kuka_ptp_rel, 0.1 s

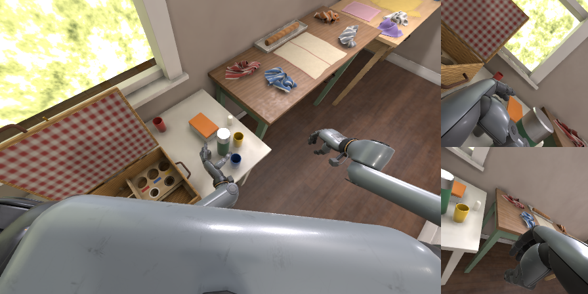R joints -9 84 -36 115 16 -17 56, 462 -353 994, 10 3 -99, 95 28 10, 26, tips 16 25 124, 25 68 125, 6 68 125, -13 40 66. L joints -11 6 -51 86 88 72 8, 437 53 926, 96 -22 -16, -22 -98 0, 96, tips 17 13 122, 29 -106 123, 6 -107 125, -18 -107 121. Torso joints 865. Base. Head 6 63. Camera 113 6 1600, 45 5 -89, 10 -99 0

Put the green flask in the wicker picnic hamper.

R: PTP_REL {A1 0.11, A2 -0.01, A3 -0.09, A4 -0.06, A5 0.07, A6 0.01, A7 -0.05}
R: GRIP(26.2)
L: PTP_REL {A1 2.24, A2 -1.67, A3 0.15, A4 -4.85, A5 -0.90, A6 0.64, A7 3.03}
